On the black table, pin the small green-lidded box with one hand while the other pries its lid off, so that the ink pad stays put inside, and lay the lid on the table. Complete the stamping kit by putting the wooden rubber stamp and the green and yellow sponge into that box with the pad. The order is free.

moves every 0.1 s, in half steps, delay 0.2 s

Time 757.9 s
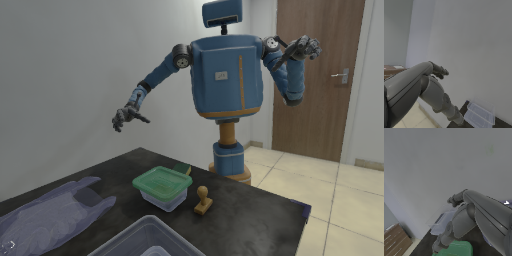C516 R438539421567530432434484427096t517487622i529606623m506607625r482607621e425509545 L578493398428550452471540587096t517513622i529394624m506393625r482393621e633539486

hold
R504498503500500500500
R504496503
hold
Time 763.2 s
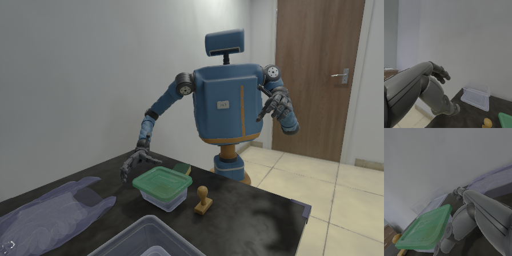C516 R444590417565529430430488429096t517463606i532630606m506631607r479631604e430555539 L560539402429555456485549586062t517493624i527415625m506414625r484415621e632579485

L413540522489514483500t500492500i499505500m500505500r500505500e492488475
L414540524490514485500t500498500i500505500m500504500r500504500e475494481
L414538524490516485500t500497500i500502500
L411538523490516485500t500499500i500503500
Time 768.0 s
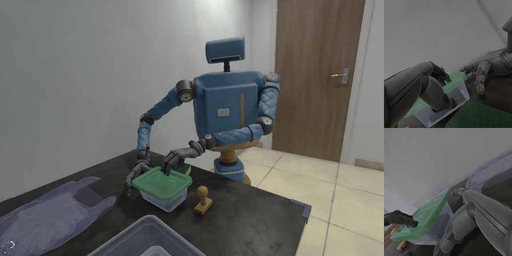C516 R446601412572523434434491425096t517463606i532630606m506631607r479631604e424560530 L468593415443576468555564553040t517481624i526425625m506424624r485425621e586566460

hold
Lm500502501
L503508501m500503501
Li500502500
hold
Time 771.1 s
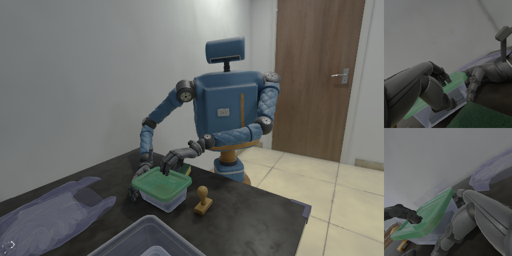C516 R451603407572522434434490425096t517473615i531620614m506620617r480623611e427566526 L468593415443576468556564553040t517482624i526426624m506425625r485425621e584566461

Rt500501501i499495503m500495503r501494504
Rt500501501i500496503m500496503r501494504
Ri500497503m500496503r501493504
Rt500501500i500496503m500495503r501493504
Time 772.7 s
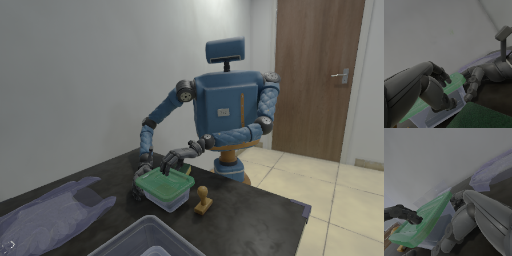C516 R451602407572522434434490425096t517479617i529608622m506596625r482609620e427566526 L468593415443576468556564553040t517482624i526426624m506425625r485425621e584566461

Rt500504501i500497501m500499500r501493501
Rt500515505i499491503m500497500r501488501
Rt500525507i499485504m500493500
Rt500525506i499486504m500489500r501492501
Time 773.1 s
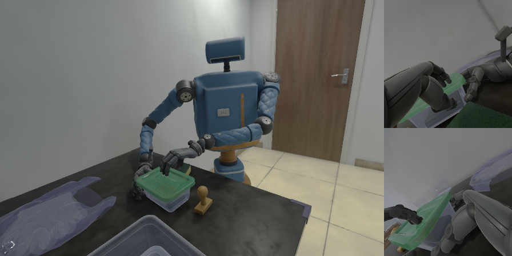C516 R451602407572522434434490425096t517481618i529605624m506594625r482605620e427566526 L468593415443576468556564553040t517482624i526426624m506425625r485425621e584566461

Rt500524504i499485503m500484498r500494501
Rt501520502i499487502m500492499r501489501
Rt501517503i499489499m500489499r501486501
Rt501508502i500492498r502482500
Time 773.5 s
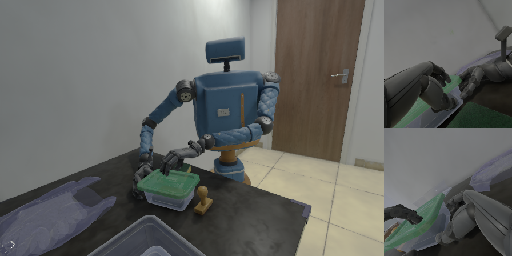C516 R451602407572522434434489425060t516508624i527587628m506580623r483599621e427566526 L468593415443576468555564553040t517482624i526425624m506425625r485425621e584566461

Rt500497500i500499497m500495500r501484500 Li500501501
Rt500489499i501506499m500501501r501488500
R501496502500500500500t500494498i500501499m500496501r501487500
Rt500499498i500498499
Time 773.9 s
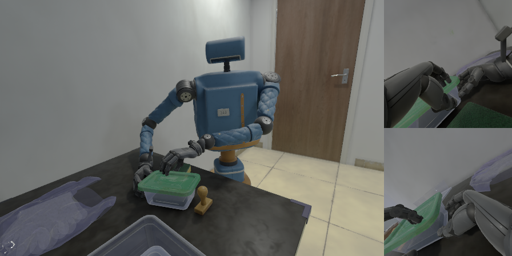C516 R451602407572522434434489425048t517513626i527581625m506573623r484585621e427566526 L468593415443576468555564553040t517482624i526424625m506425625r485425621e584565461

Rt500503499i500496499
Rt500506499i500495499m500495499r501494500 Li500502499
Rt500509499i499493499m500494499r501493500
Rt501510499i499492500m500492499r501492500
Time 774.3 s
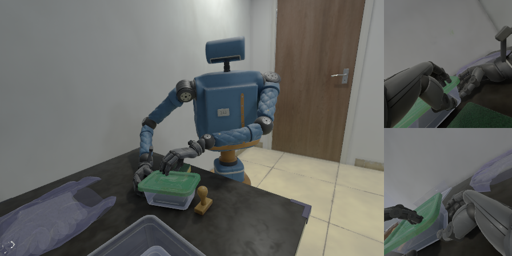C516 R451602407572522434434489425046t517511624i527579624m506568624r485573621e427566526 L468593415443576468555564553040t517482624i526424625m506425625r485425621e585566461

Rt501511499i499491500m500492500r501492500
Rt501510499i499491500m500492500r501492500
Rt500511498i499492499m500492499r501492500
Ri500494499m500494499r501492499 Li500502500
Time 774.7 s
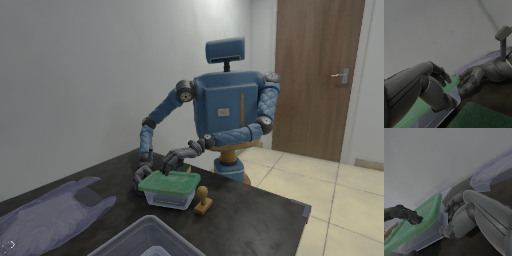C516 R451602407572522434434489425024t517523623i525568624m506558623r486565622e427566526 L468593415443576468555564553040t517482624i526424625m506425625r485425621e585566461

Rt500499500i500499500m500498500
Rt500498501i500499501m500497501r500496499 Li500502500
Rt500499501i500498501m500496501r501494500
R504498503t500503500i500496500m500496500
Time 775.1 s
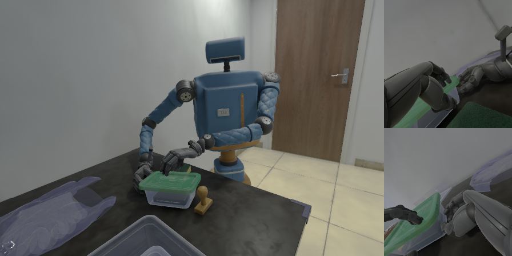C516 R451602407572522434434489425015t517527622i525564624m506553623r486558621e427566526 L468593415443576468555564553040t517482624i526425625m506425625r485425621e585566461

Rt500507499i500494499r501494500
Rt500503500i500497500m500497500r500495499 Li500501500
Ri500499500
Rt500502500i500498500m500501500r500499499
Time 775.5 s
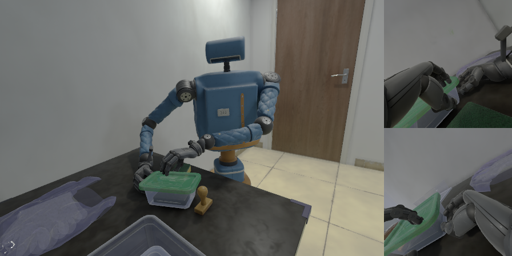C516 R451602407572522434434489425006t517531622i525558624m506548624r487553622e427566526 L468593415443576468555564553040t517482624i526426625m506425625r485425621e584566461

Rt500504499i500496499m500501499
Rt501505499
Rt501505499i500497499r500499500 Li500501500
Rt501504499 Li500500499
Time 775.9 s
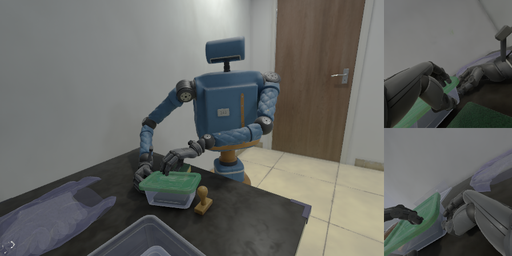C516 R451602407572522434434489425001t517534622i524555623m506548623r487553621e427566526 L468593415443576468555564553040t517482624i526426625m506425625r485425621e584566461

Rt500504499i500497499m500499500 Li500499500
Rt500504499 Li500499500
Rt500504499i500497500 Li500500501
Rt500505498i500497499m500499499
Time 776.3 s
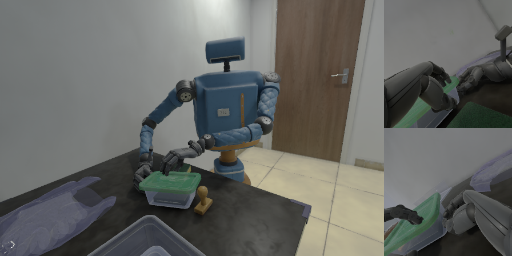C516 R451602407572522434434489425000t518539621i524553622m506548623r487552621e427566526 L468593415443576468555564553040t517482624i526425625m506425625r485425621e584566461

Rt500501500i500499500m500499500 Li500501500
Rt499493502i500503501m500502501
hold
R501498502t500493502i500504501m500503501r500501500 L503496501t500498500i500501500m500502500r500502500
R494494505t499480504i502521503m500522504r499516503 L503490496t500496500i500503500r501506500
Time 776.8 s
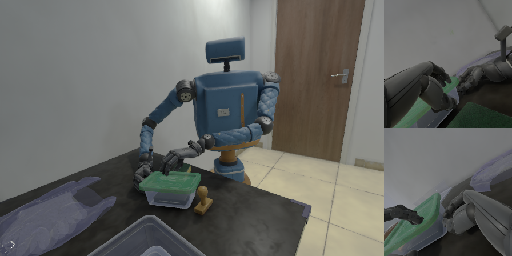C516 R451602407572522434434489425000t517538621i524553623m506548623r487552621e427566526 L468593415443576468555564553040t517482624i526425625m506425625r485425621e584566461

R489490510502496499500t499451498i505553497m500554500r495551498 L502486490t500493499i500504499m500502499
R486486513500492496500t500438486i506563487m500571486r493571484 L502490486
R488486517501488493500t501451481i505550481m500557480 L503494483t500502500i500500501m500501500r500497500
R490488516502488495500t501474484m500530483r497527486 L504496489i500499501
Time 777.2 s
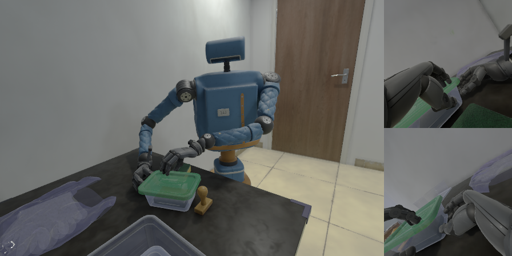C516 R449601408573522435436490424073t516500625i528592625m506588627r484587624e423561525 L468591413443576468556564553033t517477623i526428624m506427624r485430621e584564459

R495488513502490495500i501510492r499510493
R498492510r499505496
hold
R501496502500498500500
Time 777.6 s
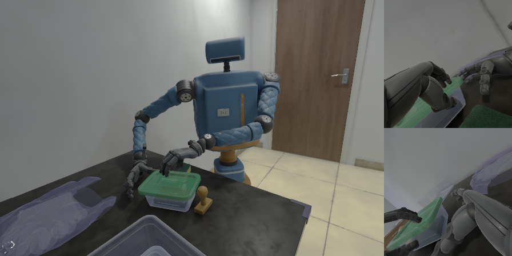C516 R447599411579519441441494419096t517466610i532628608m506630608r480628606e418553523 L468591411443576468556564553035t517479623i526428625m506427624r485427621e584563459

hold
hold
hold
hold
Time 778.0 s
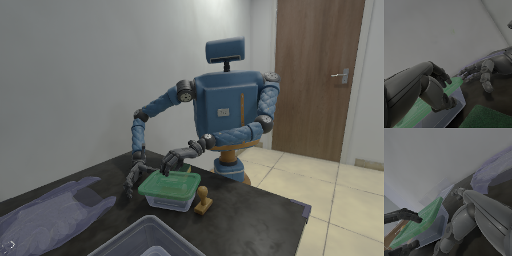C516 R447599411580519442442495418096t517464607i532629606m506631608r480631604e417552522 L468591411443576468556564553035t517480623i526428625m506427624r485427621e584563459

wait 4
L504498503t500495500i499506500m500505500r500505500
hold
L503500505t500495500i499506500m500505500r500505500
Lt500496500i500500499m500505500r500506500
Lt500497500m500505500r500505500
Lt500497500m500501500r501506500
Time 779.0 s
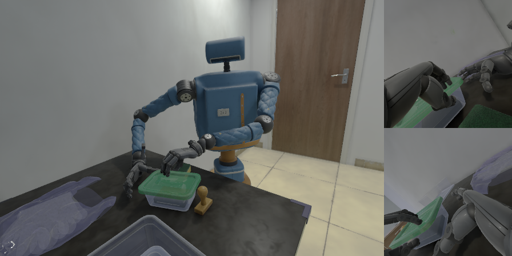C516 R447599411580519442442495419096t517464607i532629606m506631608r480631604e417552522 L468591411443576468555564553026t517475623i525432625m506432625r486432621e584564459

Lt500496500m500500499r500499500
Li500499500
Li500501500m500502499r500502499
Lt500496499i500503500m500503500r500502499
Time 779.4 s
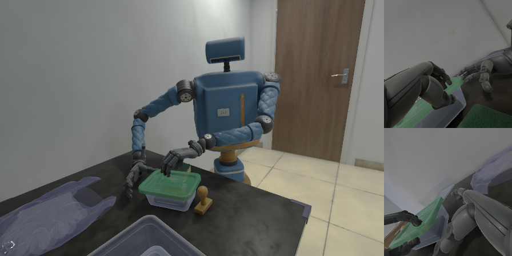C516 R447599411580519442442495419096t517464607i532629606m506631608r480631604e417552522 L468591411443576468556564553022t517471624i526431624m506434624r486435622e584564459

hold
Lt500496498
Lt501495498i500503499m500503499
Lt501494498m500504499
Lt501493498i500503499
L504498503500504500500t500492498i500504499
L505498502500510500500t500491498m500505499
L505498502502516499500t501490497i500505499
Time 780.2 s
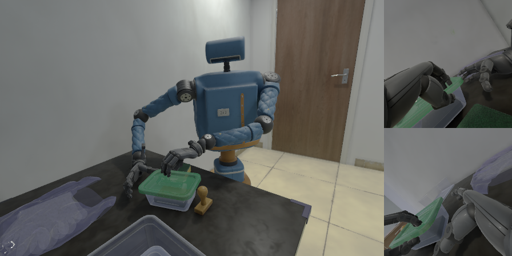C516 R447599411580519442442495419096t517464607i532629606m506631608r480631604e417552522 L468591411443575468556565553020t517470623i525432624m506434625r486436621e585564459

L504498505502520499500t501489497r500501500
L504498505500522500500t501488497i500506499m500506498
L504498505500522500500t501487496
L505496502502522499500t501486496i499507498m500507498r500502500
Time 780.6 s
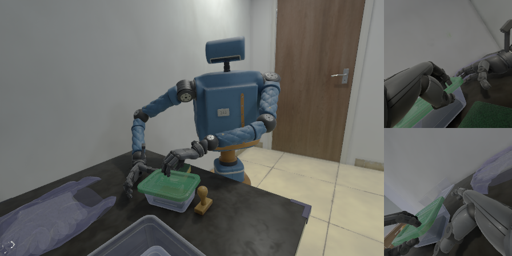C516 R447599411580519442442495419096t517464607i532629606m506631608r480631604e417552522 L469591412439575475562565545019t517469623i525433624m506434625r486436621e587560455

L504496503502520499500t501484496i499508498
L504496503502514499500
L503498505502510499500
hold
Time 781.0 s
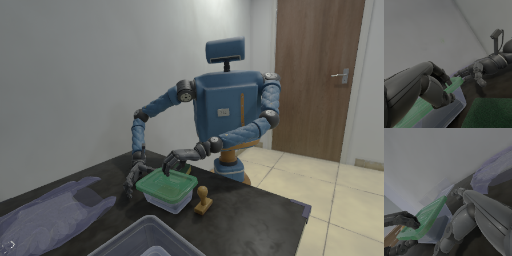C516 R447599411580519442442495419096t517464607i532629606m506631608r480631604e417552522 L469591412436575483567565536018t517469623i525433624m506435625r486436621e588556452

hold
R506500499 Lt501489496i500506498m500506498
R510502497 L501500502t500496499i500502500m500502500r500501500
R512504497 Lt500501500i500499500m500499500r500499500
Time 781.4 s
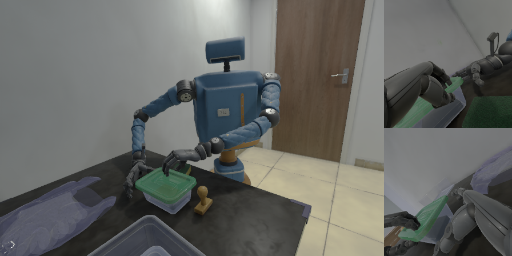C516 R447599411580519442442495419096t517464607i532629606m506631608r480631604e417552522 L469591412435575486568565533018t517469623i525433624m506434625r486436621e588554452

R511504495 L502498504t500501500i500498500m500498500r500498500
R511504495 L500496504502494499500t500501500i500498500m500497500r500498500
R512502497500498500500 L499496507500488500500t500502500i500498500m500497500r500497500
R506500499 L498496510500480500500t500506500i500496500m500496500r499494500
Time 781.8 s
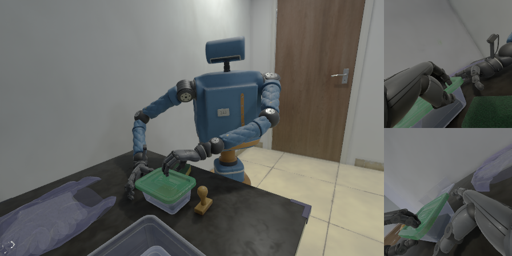C516 R449601409580519442442494419096t517464607i532629606m506631607r480631604e419555521 L469591412436575486568564534022t517471623i526431624m506433625r486435621e587555452

R503496501 L497498512500474500500i500497500
L497496512500472500500i500499500
L496496511499472498500t500502500i500501500e484530530
L497496508497478499500e483520524
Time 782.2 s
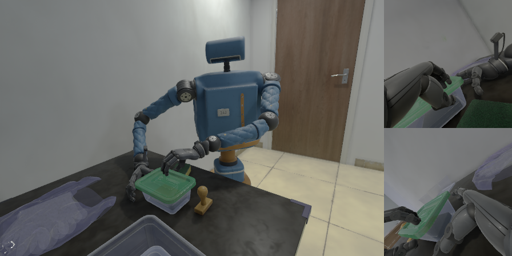C516 R450601409580519443443495418096t517464607i532629606m506631607r480631604e419555520 L468592414439576476562564545031t517476623i526428624m506429625r485429621e587562457

L499496507498486501500t500497500i500502500m500504499r500503500
Lt500495500i500504500m500506499r500505500
L502498504500498500500m500505500r500505500
L504500503t500496500i500504500m500504500r500505500
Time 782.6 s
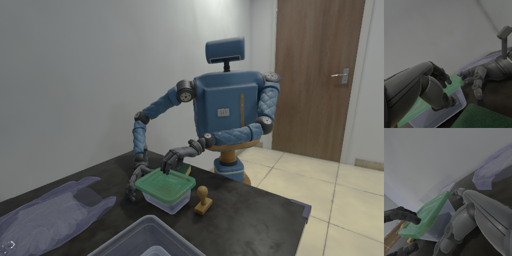C516 R450601409580519443443495418096t517464607i532629606m506631607r480631604e419555520 L468591415443576467555564553029t517476623i526429624m506431624r485430621e585566461

Lt500497500i500504500m500502500r500505500
L504500503t500497500i500499500m500499500r500505500
L504502503t500496500m500499500r500501500
L504502503t500496500
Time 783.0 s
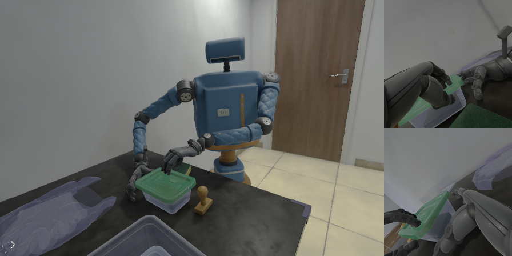C516 R450601409580519443443495418096t517464607i532629606m506631607r480631604e419555520 L468591415443576467555564553020t517471624i525433625m506435625r486436621e585566461

Lt500496500r500501499
Lt500500499r500502499
Lt501494498i500504499m500503499
hold
hold
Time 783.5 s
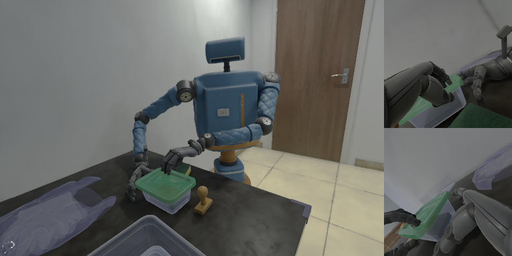C516 R450601409580519443443495418096t517464607i532629606m506631607r480631604e419555520 L468592415444576467555564553019t517468623i526431624m506433625r486434621e585566461

R509498496 Lt500494498
R516500492500502500500 Lt501493498i500504499
R518500491 Lt501492498m500503499
R515500490 Lt501491497i500505499m500504499
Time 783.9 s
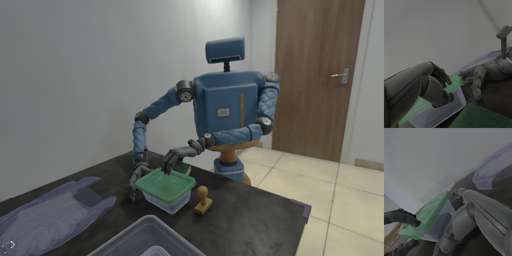C516 R451602408580519443443495418096t517464607i532629606m506631607r480631604e420557520 L468592415444576467555565553018t517467623i525432624m506433624r486434621e585566461

R515500490
R516498492 Lt501489497i500506499r500503499
R512498497500500500500
Rr500499501 Lt501487496i500507499m500505499
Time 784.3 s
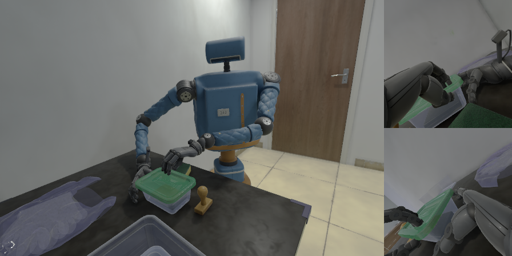C516 R454602406579519442442494419096t517464607i532629606m506631607r479631603e421560519 L468592415443575467555565553017t517466623i525432624m506433624r486435621e585566461

Lt502486495m500505498
Rt500502501i500498502m500497502r500497504
Rt500504502i499495504m500495504r501495505 Lt502484495i499508498m500506498r500503499
Rt500504503m500495504r501494505 Lt502483494i499509497m500507498
Rt500504505i499496504m500496504r501493505
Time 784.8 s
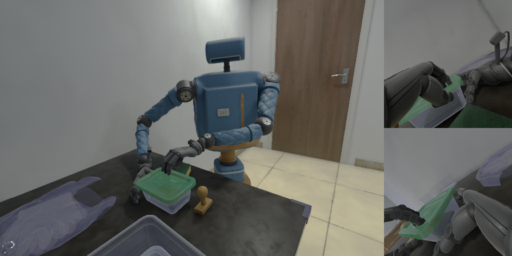C516 R455602405579519442442494419096t517464607i532628608m506630609r480631605e422560519 L468592415443575467555565553016t517466623i525433624m506433624r486435621e585566461

Rt500504505i500497503m500496504r501493505 Lt503481493i499510497
Rt500506505i500496503m500495504
Rt500505503i499495504m500495504r501494504 Lt503479492i499511497m500508498r500504499
Ri499495504m500495504r501494504
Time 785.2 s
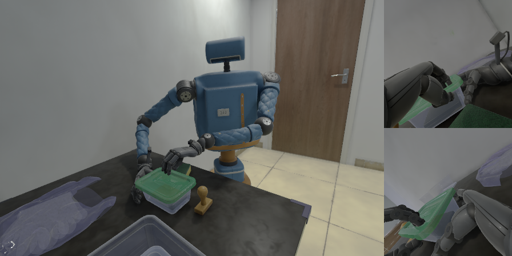C516 R455602405579519442442493419096t517470613i531623612m506624614r480625610e422560519 L468592415443575466555565553016t517466623i525433624m506434624r486435621e585567461

Ri499495503m500495503r501494504 Lt503477491i499512497
Rt500501501i500499501m500494504r501494504
Rm500494504r501494504 Lt504475489i499512496m500509497
Rt500501500m500495503r501494504
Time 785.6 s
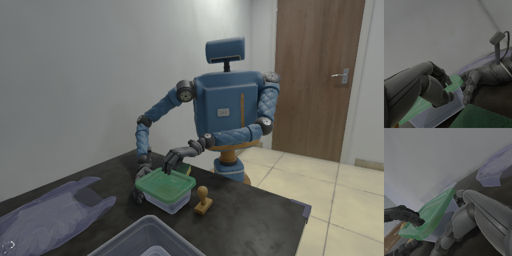C516 R454602405579519442442493419096t517474615i530619616m506617619r481620613e422560519 L468592415443575466555565553015t517466623i525434624m506434624r486435621e585567461

Rt499501500m500494503r501494504
Rt499503501m500494503r501493504
Rt500504502m500499500r501492504
Rm500500499r501492504
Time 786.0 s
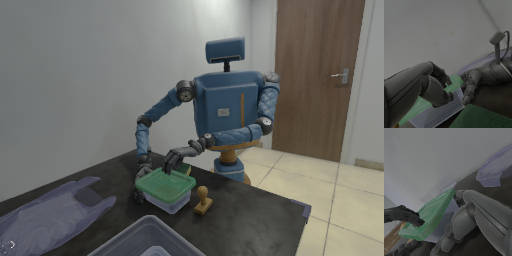C516 R454602405579519442442493419096t517476617i531619616m506612623r481617616e422560519 L468592415443575466555565552015t517466623i525434624m506434624r486435621e585567461

Rr501492503
Rt500501500r501492502
Ri500500499r501493502
Rt500501500
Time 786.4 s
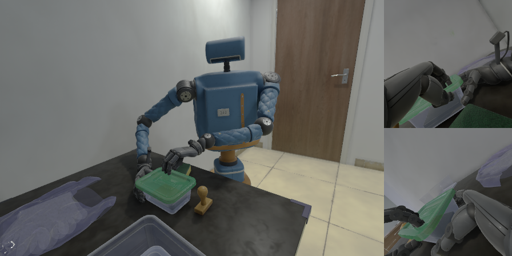C516 R454602405579519442442493419096t517480619i531619616m506612622r482612619e422561519 L468592415443575466555565552015t517466623i525434624m506434624r486435621e585567461

Rt500505503r500496501
Rt500504503
Rt500505502i500501499
Rt500506502r500497501
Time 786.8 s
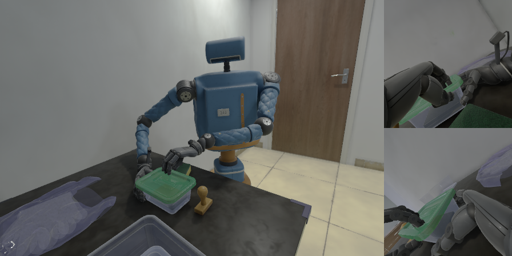C516 R455602405579519442442493419096t517483620i531619615m506612622r482608620e422561519 L468592415443575466555565552015t517466623i525434624m506434624r486435621e585567461

Ri500501499
Ri500502499
hold
Rr500502500
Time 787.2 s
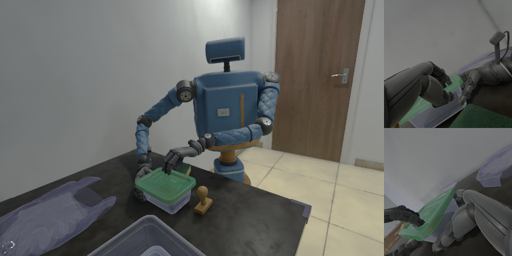C516 R455602405579519442442493419096t517489622i531621614m506612622r482609620e422561519 L468592415443575466555565552015t517466623i525434624m506434624r486435621e585567461

hold
Rt500498499r500502499
Rt500507502i500495502m500496501
Rt500519503i500490504m500493501
Rt500528504i499487506m500490502r500498501
Ri500489505r500496501
Rt501524503i500490504m500490502
